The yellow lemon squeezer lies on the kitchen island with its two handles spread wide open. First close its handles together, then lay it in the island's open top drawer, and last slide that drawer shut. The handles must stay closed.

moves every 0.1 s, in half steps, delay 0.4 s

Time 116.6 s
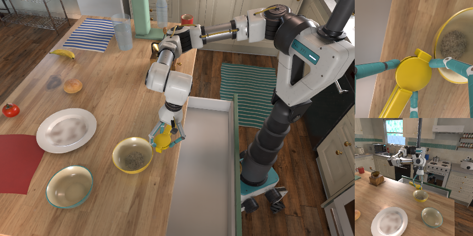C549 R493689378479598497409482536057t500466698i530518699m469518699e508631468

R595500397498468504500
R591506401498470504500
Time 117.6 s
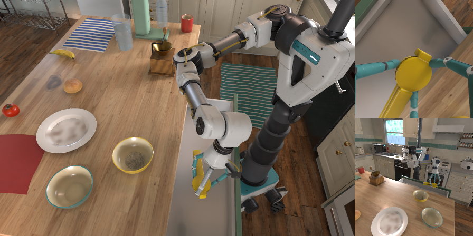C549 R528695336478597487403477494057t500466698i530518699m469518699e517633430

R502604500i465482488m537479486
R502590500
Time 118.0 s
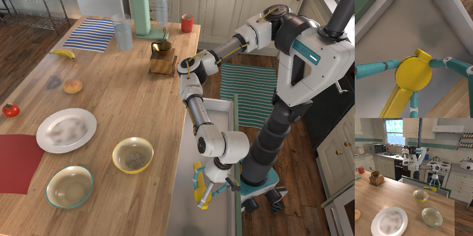C549 R530714334478597486403477492057t500466698i530518699m469518699e520643430

R502536500
R504522500
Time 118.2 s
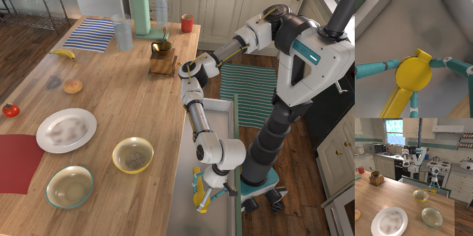C549 R530724334479597486403477492057t500466698i530518699m469518699e522647430

hold
hold
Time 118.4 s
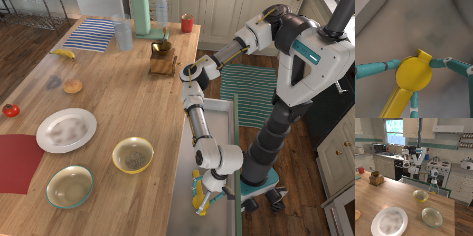C549 R530731334479597486403477492057t500466698i530518699m469518699e523650430

hold
hold
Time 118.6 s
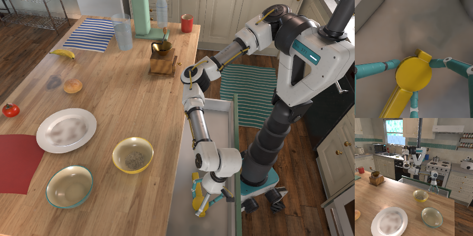C549 R530735334479597486403477492057t500466698i530518699m469518699e524652430

hold
hold
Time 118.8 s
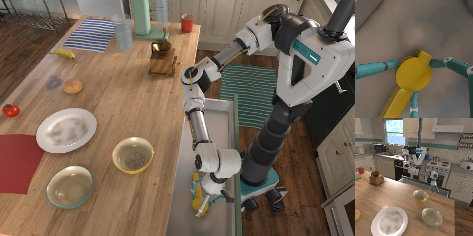C549 R530736334479597486403477492057t500466698i530518699m469518699e525653430

R500498500
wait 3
R502498500500500502500
hold
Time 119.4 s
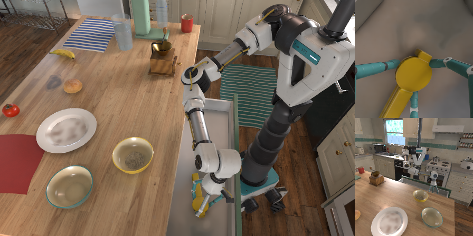C549 R530737334479597486403477492057t500466698i530518699m469518699e525653430

hold
R502500498
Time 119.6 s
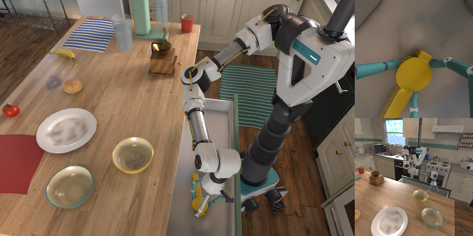C549 R530737334479597486403477492057t500466698i530518699m469518699e525653430

R502504498
R502508498
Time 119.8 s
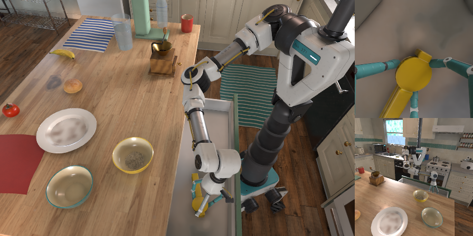C549 R530737334478597486403477492057t500466698i530518699m469518699e525653430

R504512498
R504512500
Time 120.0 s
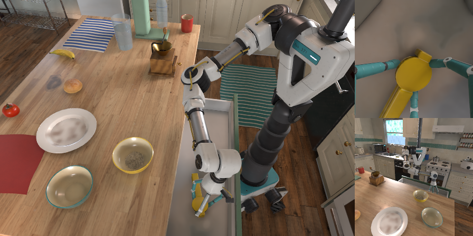C549 R530737334478596486403477492057t500466698i530518699m469518699e525653430

R504512500e508514500
R502512500
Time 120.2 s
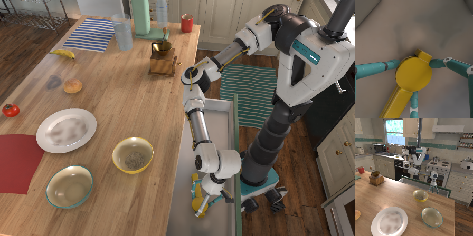C549 R530737334478596486403477492057t500466698i530518699m469518699e525653430

R502514500t499525494i464481488
R502496500
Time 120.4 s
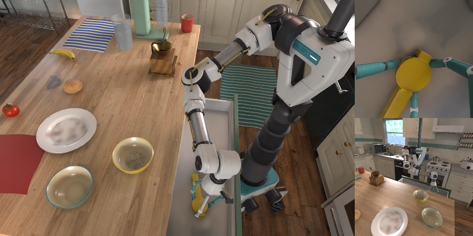C549 R530738334478596486403476492057t500466698i530518699m469518699e525653430

hold
hold
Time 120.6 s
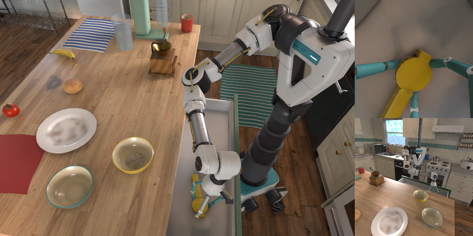C549 R530739334478596486403476492057t500466698i530519699m470519699e525654430

hold
hold
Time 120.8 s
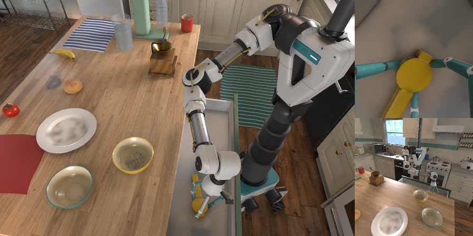C549 R530740334478597486403477492057t500467698i530519699m470519699e526655430

hold
Rt500513498i481491496m518488496
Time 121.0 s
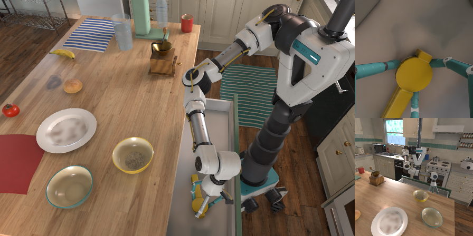C549 R530739334478597487403477492056t500466698i530518699m470519699e526655430

R502500500t500501500i500500501m500500501
Rt500499500i501500500m499500500
Rt500499500i501500500m499500500
Rt500498500i501500499m499500499
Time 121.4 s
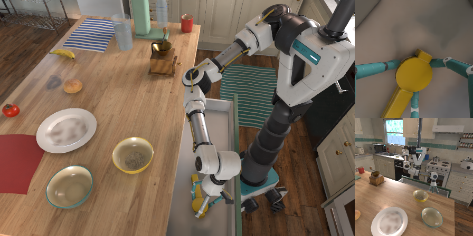C549 R530739334478597487403477492056t500466698i530518699m470519699e526654430

R502498498t500498500i501501500m499501500
Rt500491501i507504500m492503500
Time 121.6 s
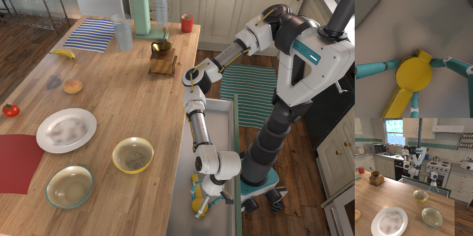C549 R530739334478597487403477492059t500465698i531519700m469520699e526654430

Rm492503500
hold
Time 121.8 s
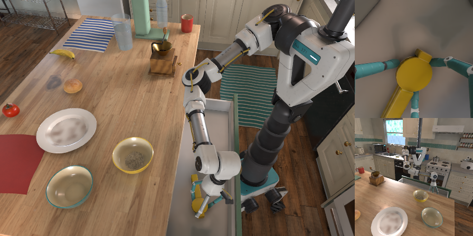C549 R530739334478597486403477492062t500464698i533519700m468521699e526655430

Rt500496500m498500500
hold
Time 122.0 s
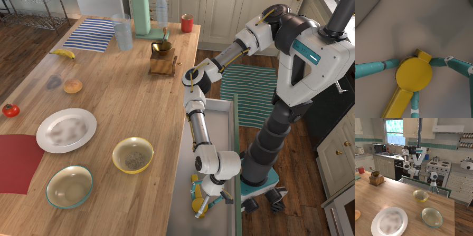C549 R530739334478597486403477492065t500462698i534520700m467521699e526655430

Rt500496501
R502498500
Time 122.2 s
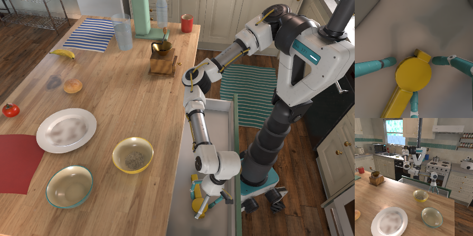C549 R530739334478597486403477492077t500457699i539523700m461524699e526654430

R502492500t500496501
R504482500
R504466500
R506444502t500501500
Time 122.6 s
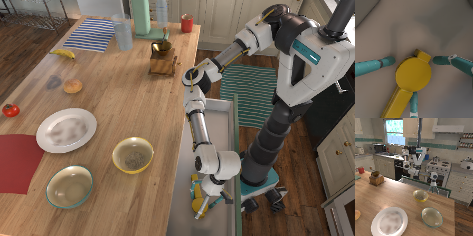C549 R530739334478597486403477492079t500455699i540523700m460523699e526654430

R510424504t500502499
R514406506
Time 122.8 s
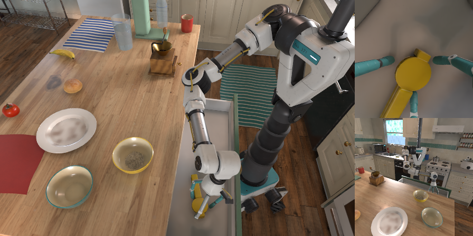C549 R530738334478597486403477492081t500452700i540523700m460523699e526654430

R520392509
R522388511
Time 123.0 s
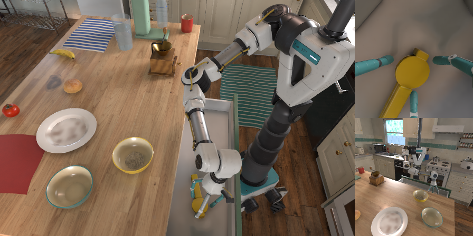C549 R530735334478597486403477492081t500451700i540523700m460523699e525653430

R522396513
R518416511
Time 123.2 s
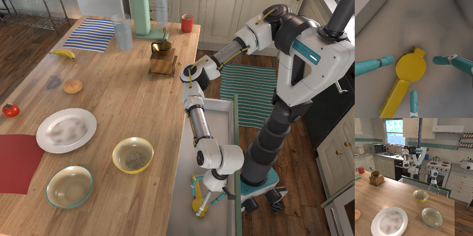C549 R531729335478596486403476492080t500453700i540523700m460523699e523651431

R514438508
R510462504
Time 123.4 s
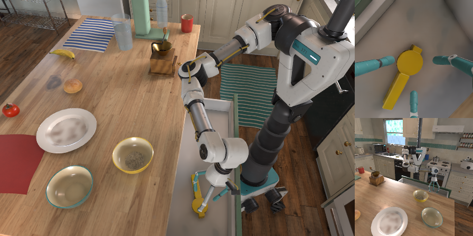C549 R532720335478596486403476492080t500453699i540523700m460523699e521647431

R506480502
hold
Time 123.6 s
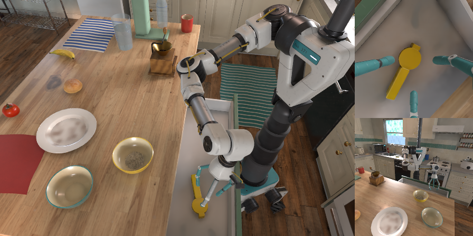C549 R534711337478596486403476492080t500453699i540523700m460523699e520642431

hold
hold
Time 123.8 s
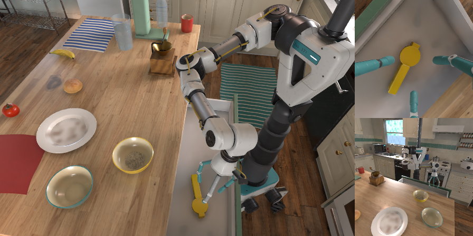C549 R535706337478596486403476492080t500453699i540523700m460523699e519639431

R514498500498502500500t500503500i498498500m502499500
R528500501496504502500t500508500i493496500m507496500
